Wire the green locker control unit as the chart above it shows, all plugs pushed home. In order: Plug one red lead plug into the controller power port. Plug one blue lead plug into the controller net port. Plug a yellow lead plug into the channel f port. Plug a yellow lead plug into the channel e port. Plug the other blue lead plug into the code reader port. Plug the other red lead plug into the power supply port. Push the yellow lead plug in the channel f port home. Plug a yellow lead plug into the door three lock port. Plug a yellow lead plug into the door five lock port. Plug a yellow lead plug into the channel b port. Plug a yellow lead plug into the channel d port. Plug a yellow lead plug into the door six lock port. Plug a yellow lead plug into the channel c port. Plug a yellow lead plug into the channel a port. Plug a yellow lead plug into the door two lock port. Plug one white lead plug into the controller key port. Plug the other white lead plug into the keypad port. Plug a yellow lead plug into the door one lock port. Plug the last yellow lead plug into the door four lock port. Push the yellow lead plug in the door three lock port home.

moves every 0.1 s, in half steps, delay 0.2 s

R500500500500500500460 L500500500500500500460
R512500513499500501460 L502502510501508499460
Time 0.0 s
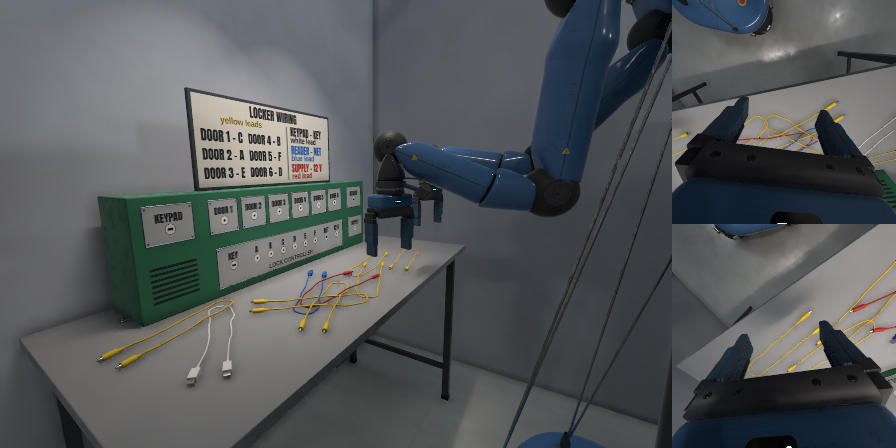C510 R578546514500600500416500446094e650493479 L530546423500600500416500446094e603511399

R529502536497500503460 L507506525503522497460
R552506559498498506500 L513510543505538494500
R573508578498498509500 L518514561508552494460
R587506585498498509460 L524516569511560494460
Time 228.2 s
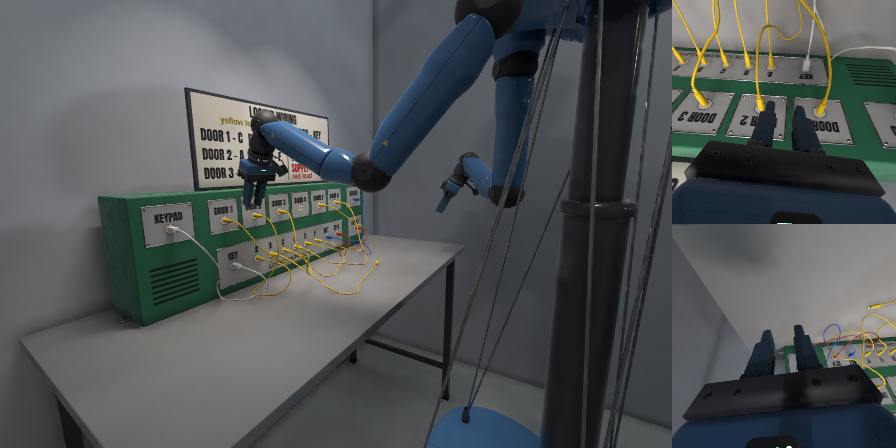C510 R609544579458588521455500411029e633519491 L440523478472592527429499429026e520500428

L607522581500538497500
L610526578500538500500
L609530576500538500500
L609536576501540499500
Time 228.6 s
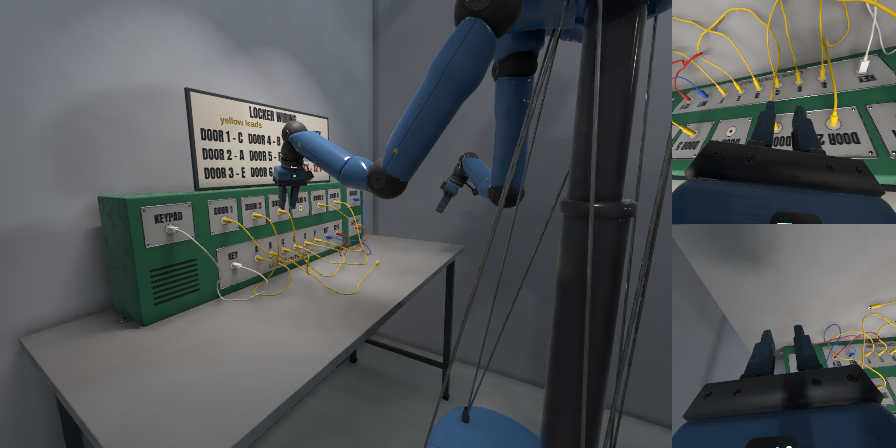C510 R609544579458588521455500411029e633519491 L466529500482592534410499456026e534505434

L608544571501540499500
L606548567501538499500
L604554563501538499500
L604560560501538499500
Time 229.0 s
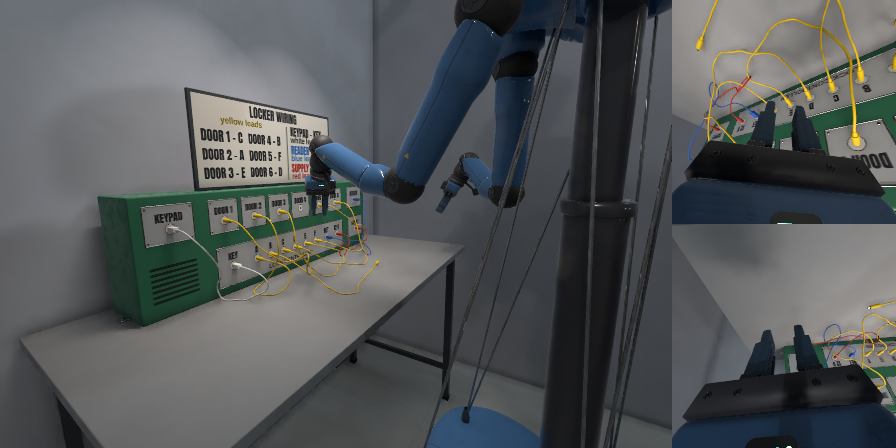C510 R609544579458588521455500411029e633519491 L490538516494593537401500484026e543508436

L604566555500536500500
L605570550501536499500
L605574542501534499500
L601578534503532500500
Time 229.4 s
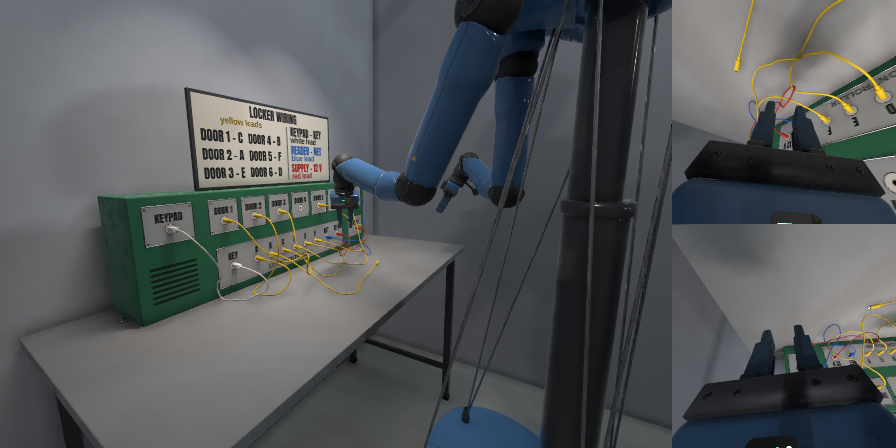C510 R609544579458588521455500411029e633519491 L513553529505592538401500513026e550510438

L591576524503528500500
L577572515501524499500
L550560507501516499500
L524544503
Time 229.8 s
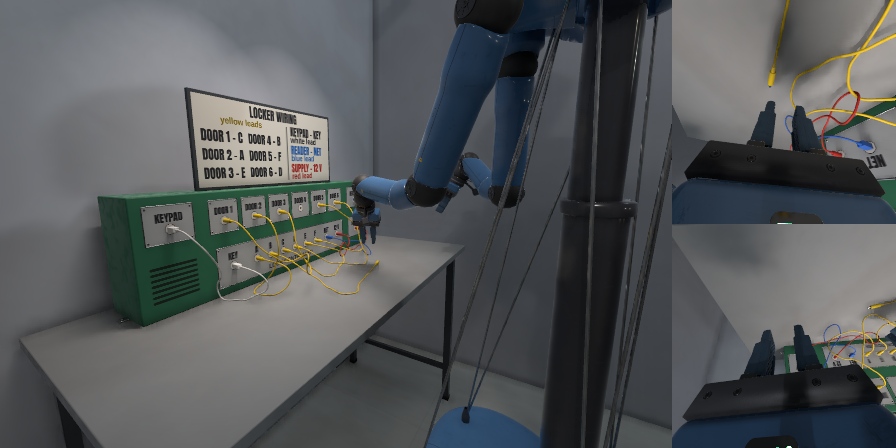C510 R609544579458588521455500411029e633519491 L532568534513592537405500532026e555510439

L508524499500502500500
L503508500
hold
L500500500
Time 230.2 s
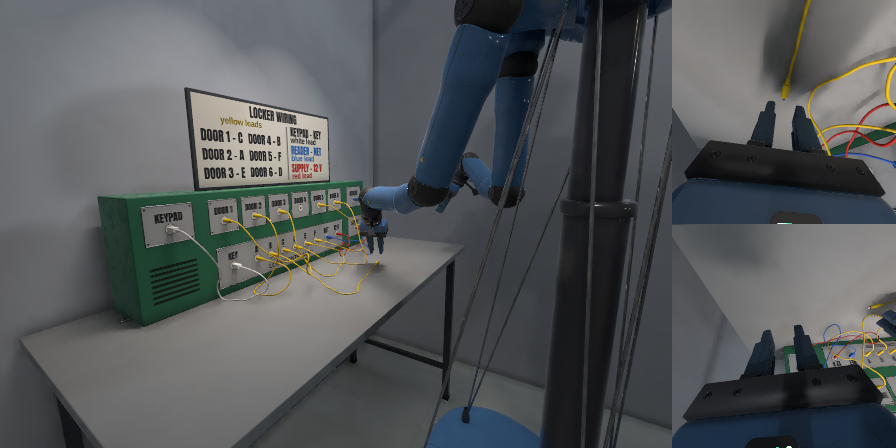C510 R609544579458588521455500410029e633519491 L537576535515592536407501537026e557510440

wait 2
L500516500
L499532499
L500540497501500501500
L500540497
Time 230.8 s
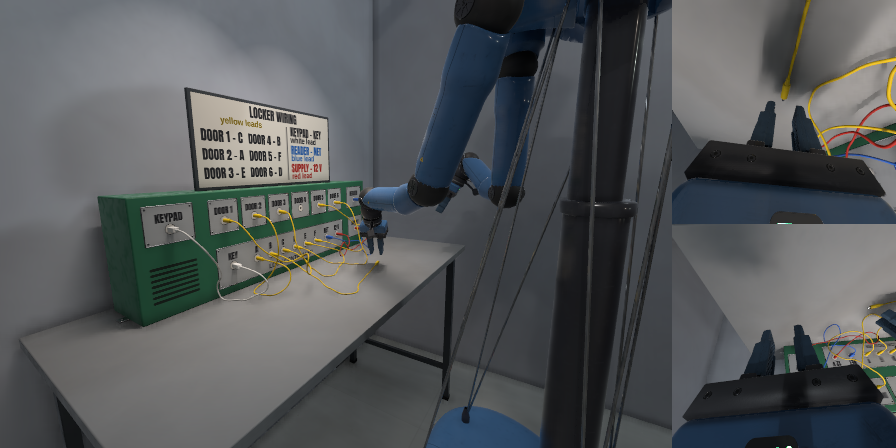C510 R609544579458588521455500410029e633519491 L537578535515592536407500537026e557510440

L501532496500498500500
L500520497
L500510497
hold
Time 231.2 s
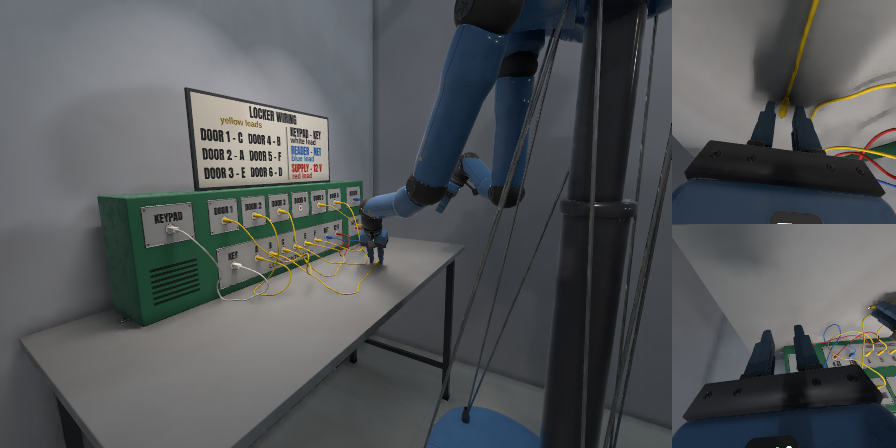C510 R609544579458588521455500410029e633519491 L537587534514592536407500536026e556509441

L499500499500500500503
L500500500500500500474
hold
hold
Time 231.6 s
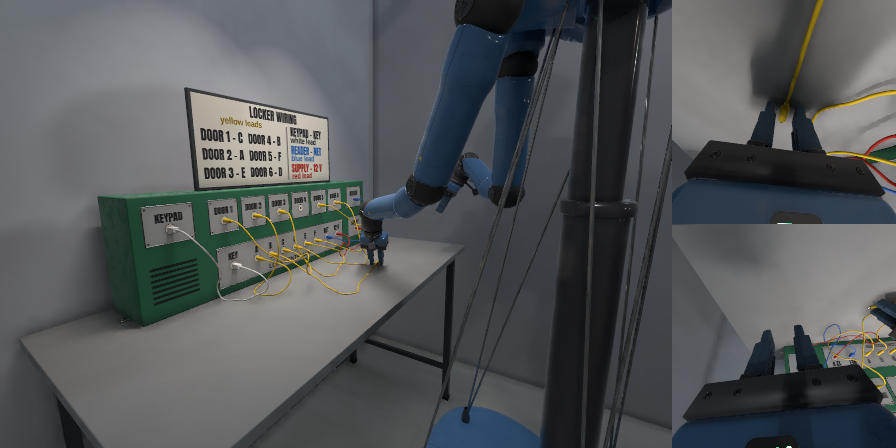C510 R609544579458588521455500410029e633519491 L537587534514592537407500536026e556509441

hold
hold
hold
hold
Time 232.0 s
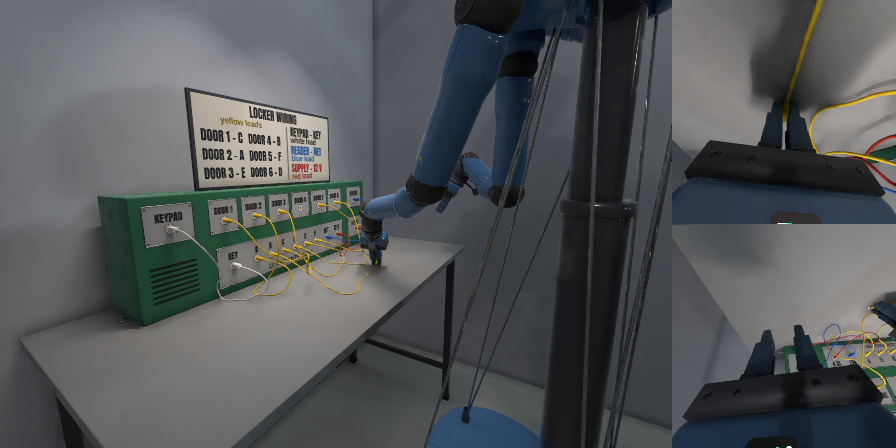C510 R609544579458588521455500410029e633519491 L537587534514592537407500536011e556509441

hold
L499474504
L499444507
L499416507
L496396504
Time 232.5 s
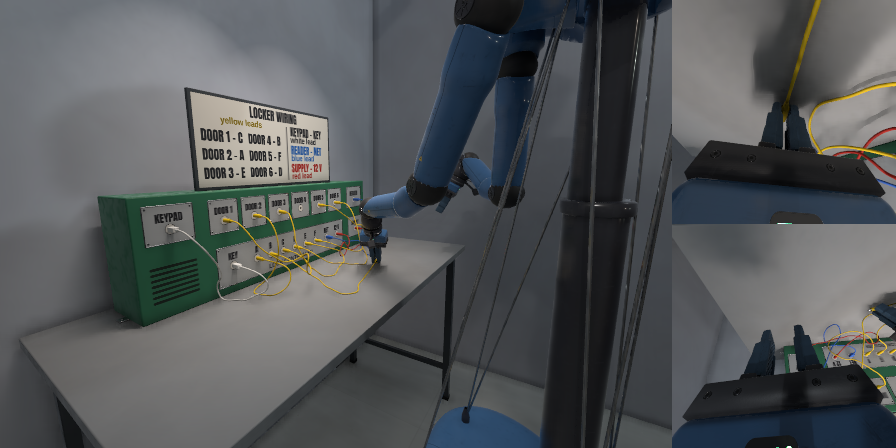C510 R609544579458588521455500410029e633519491 L537581535514592537407500536010e557510440

L477388499499486499500
L454394494494470500500
L429416493492454501500
L408438496492440501500
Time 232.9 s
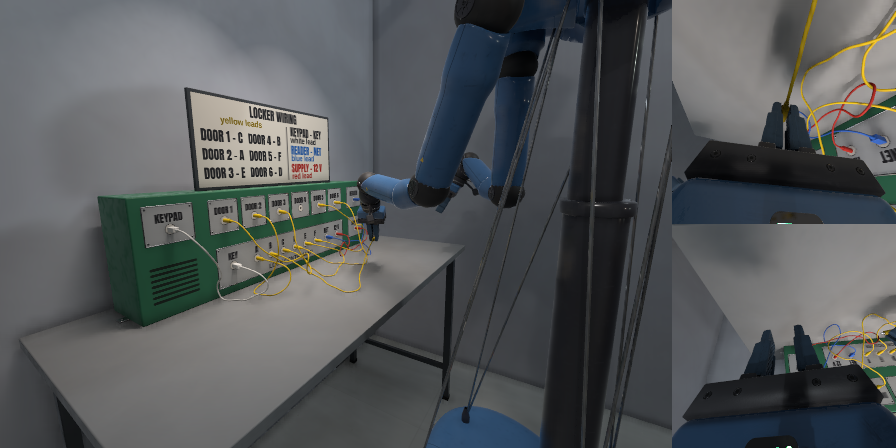C510 R609544579458588521455500410029e633519491 L532558535510592537403500526010e556510439

L401454495494434500500
L399458493497434503500
L400460489500434503500
L401460485500434503500
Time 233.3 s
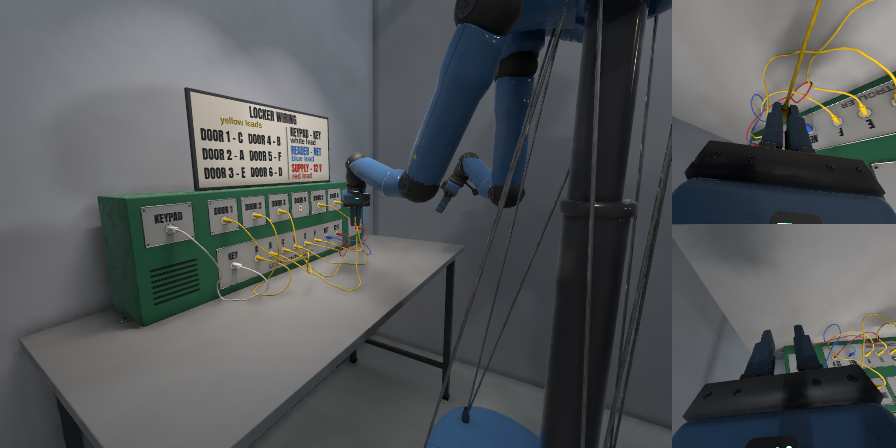C510 R609544579458588521455500410029e633519491 L514548534495594534401500485010e552508443

L400458483502434504500
L401456485504436504500
L406460489506444502500
L413468495504454504500
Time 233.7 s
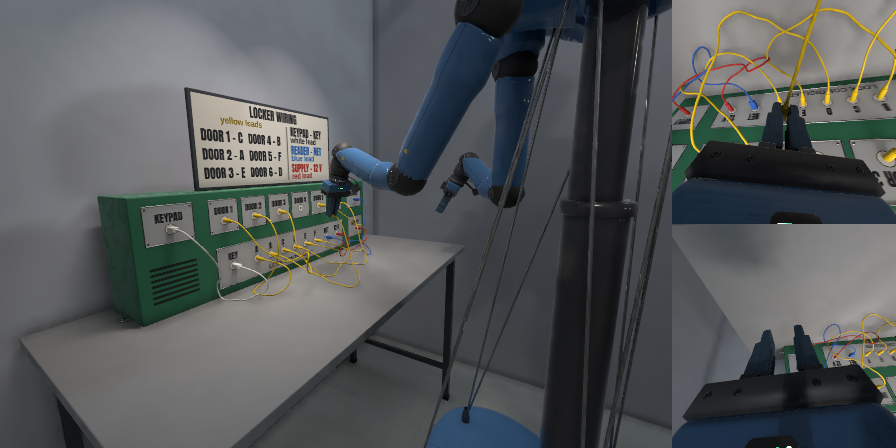C510 R609544579458588521455500410029e633519491 L489537530475593527425499434010e543502448

L435478507503472503500
L458490514501490501500
L479496511
hold
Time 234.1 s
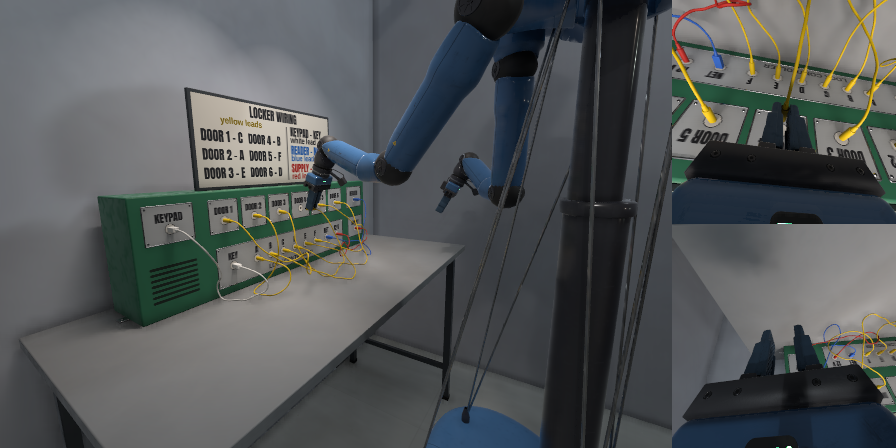C510 R609544579458588521455500410029e633519491 L474533531468592522442500418010e537496453

L500498500500498500500
hold
L500500500500500500500
hold
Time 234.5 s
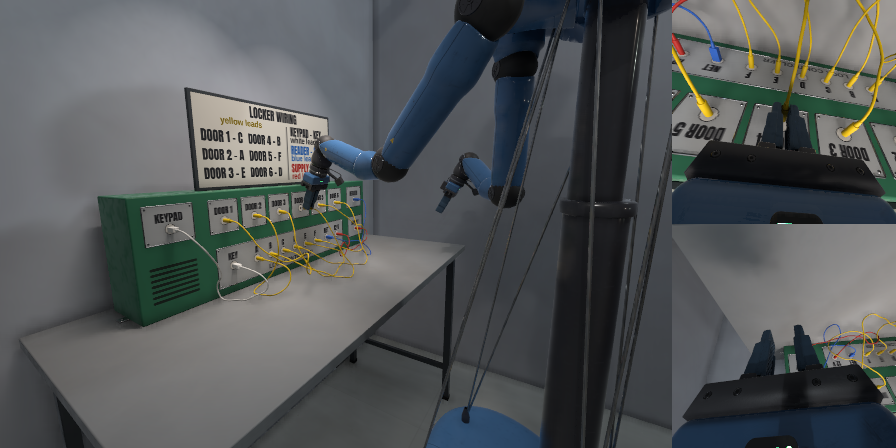C510 R609544579458588521455500410029e633519491 L473532531468592522443500418010e536495454

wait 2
L501498499
hold
L497500500
L495500503
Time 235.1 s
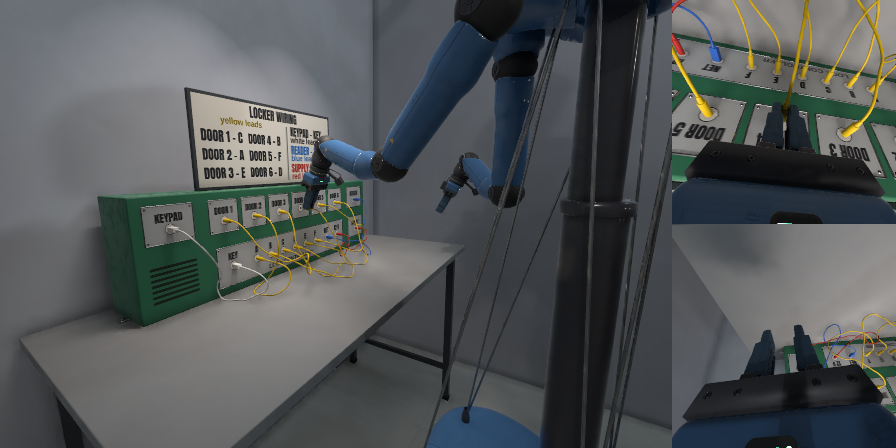C510 R609544579458588521455500410029e633519491 L473532531468592522443500418010e536495454

L493498505
L493498505
L492498506
L491498508
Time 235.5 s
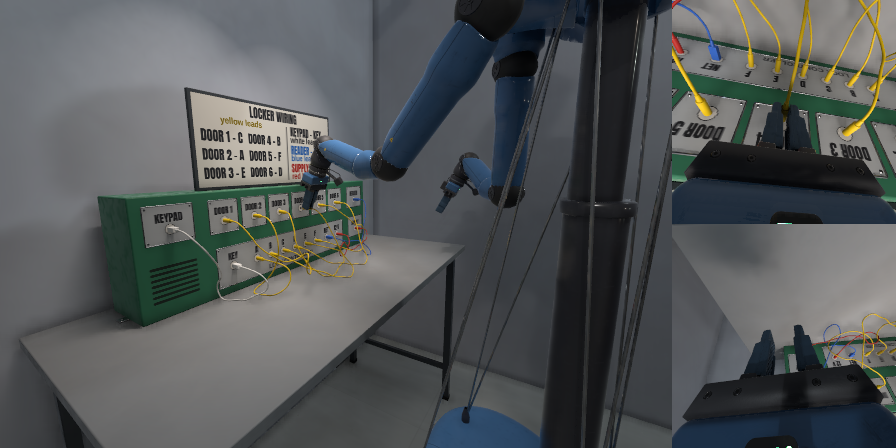C510 R609544579458588521455500410029e633519491 L472532532468592522443500418010e535494454

L488500508
L482500511
L480500514
L475500516
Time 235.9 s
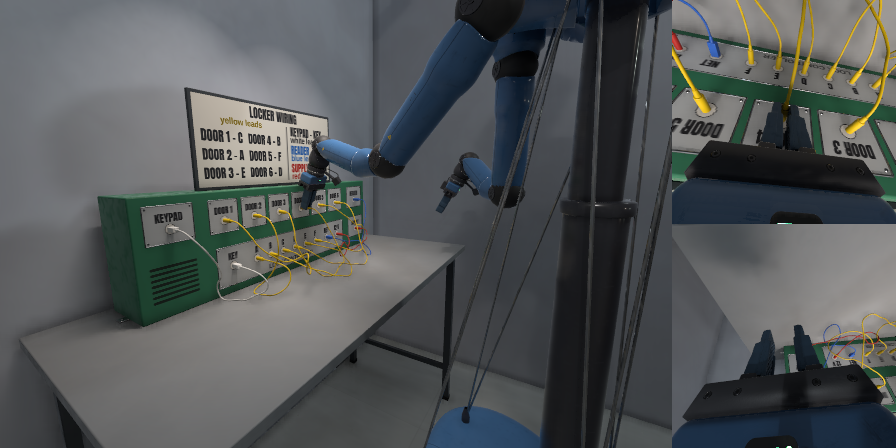C510 R609544579458588521455500410029e633519491 L470532533469592522443500418010e534492456

L475500516
hold
L488498508
L497498500
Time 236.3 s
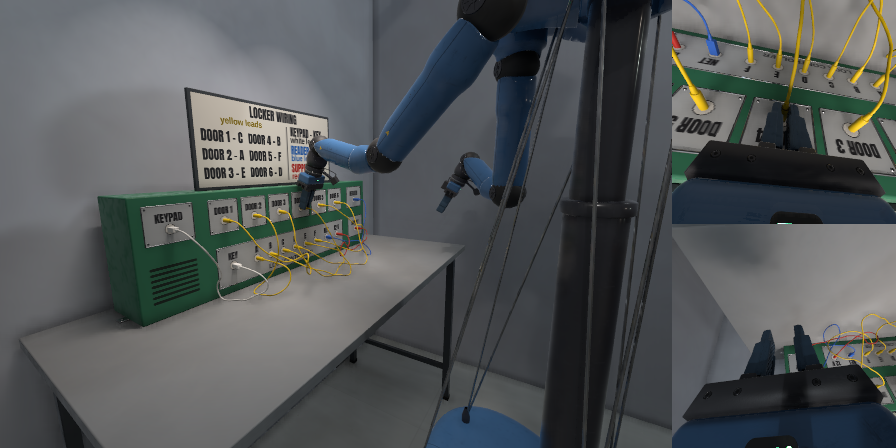C510 R610544579458588521455500410029e633519491 L469533534470593521443500418010e532489458

L503498497
L504498496
hold
hold
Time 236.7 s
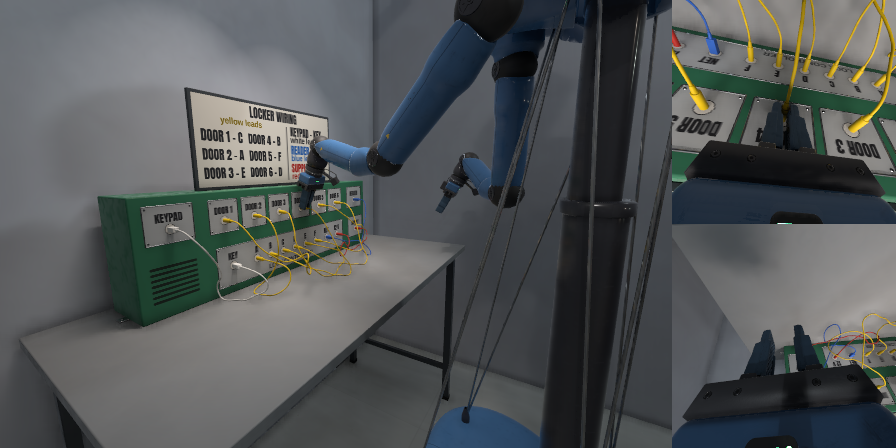C510 R609545580458588521455500410029e632519491 L469533534468592522443500418010e533492456

hold
L501498499 B500500500
hold
hold
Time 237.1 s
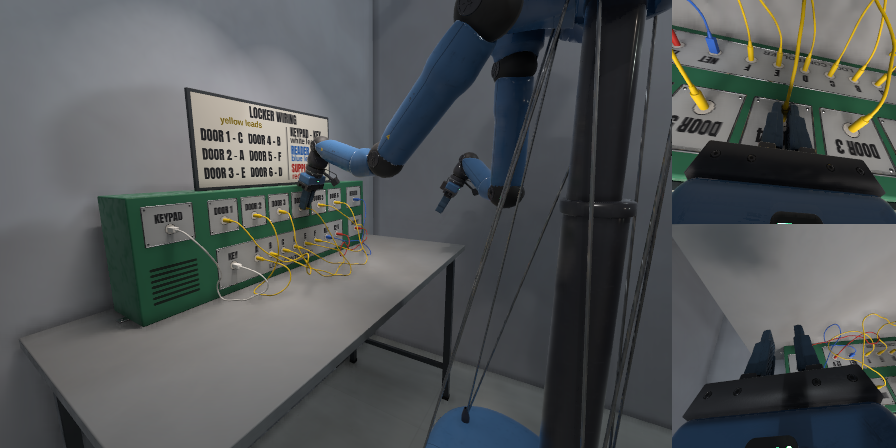C510 R609544579458588521455500411029e632519491 L469533534468592523443500418010e533492456

hold
hold
hold
hold
hold
L501498499500500500516
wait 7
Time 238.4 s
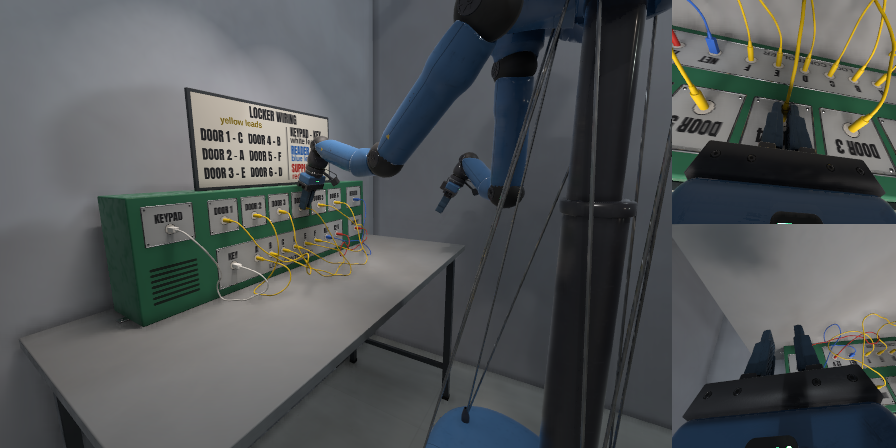C510 R609544579458588521455500411029e632519491 L469533534468592523443500418010e533492456

L500500500
hold
hold
hold
hold
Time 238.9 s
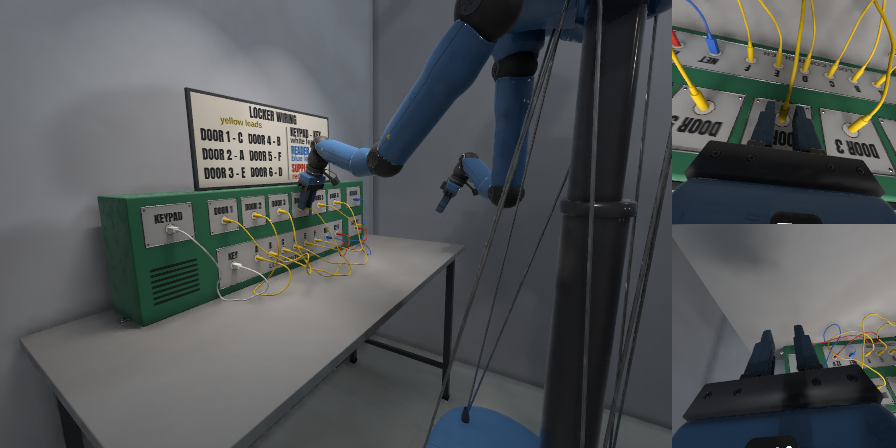C510 R609544579458588521455500411029e632519491 L469533534468592522443500418026e533492456

hold
hold
L499500499
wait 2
L501494499500500500504
L511474494
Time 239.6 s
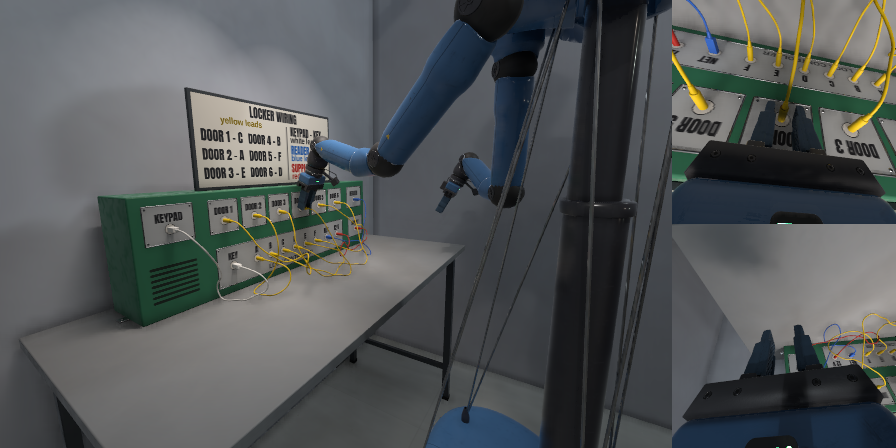C510 R609544579458588521455500411029e632519491 L469533534468592522443500418026e533492456

L517452483
L509440457
L496442429
L477460405
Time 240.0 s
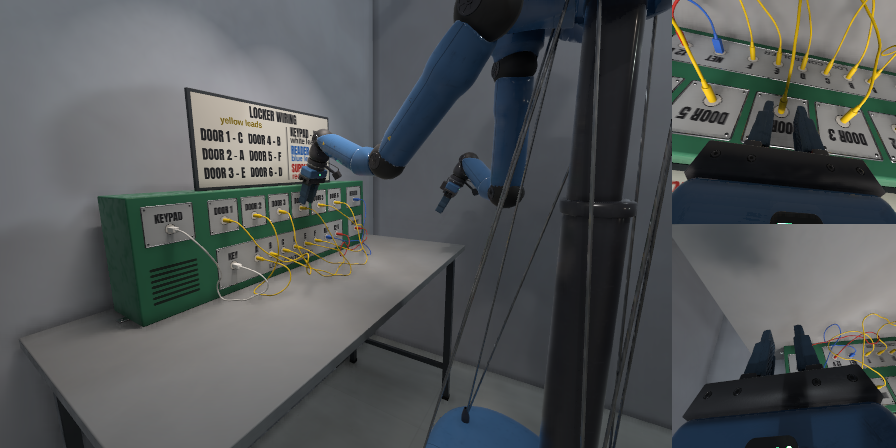C510 R609544579458588521455500411029e632519491 L471525531468592523442500418030e534493455

L462482395
L453508418
L448526454
L455532487
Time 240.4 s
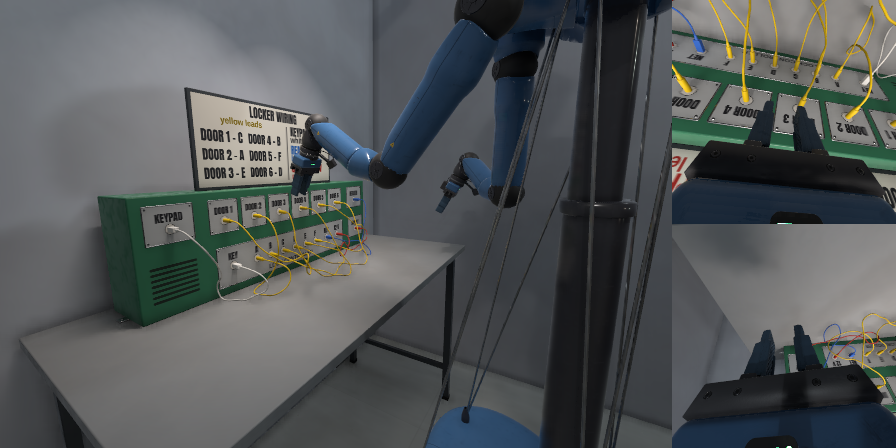C510 R609544579458588521455500410029e632519491 L466518511468592523443500418030e533499446

L471528509
L486516509
L496504504
L500500500
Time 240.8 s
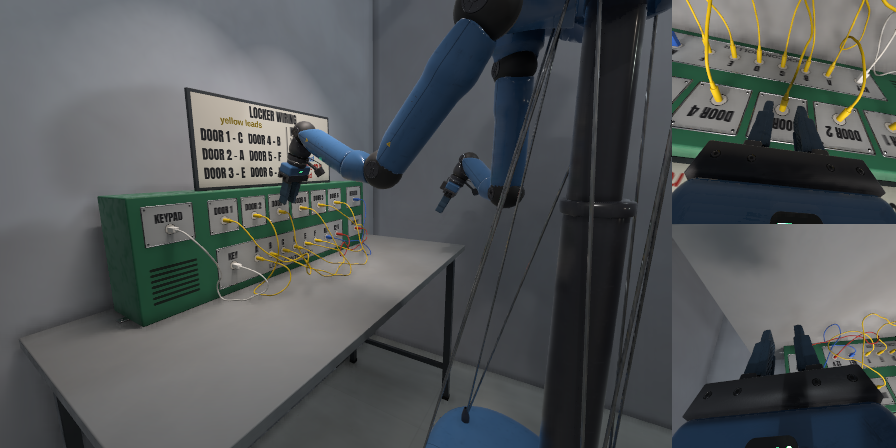C510 R609544579458588521455500411029e632519491 L457525509468592522443500418030e529499444

hold
hold
hold
L492514503
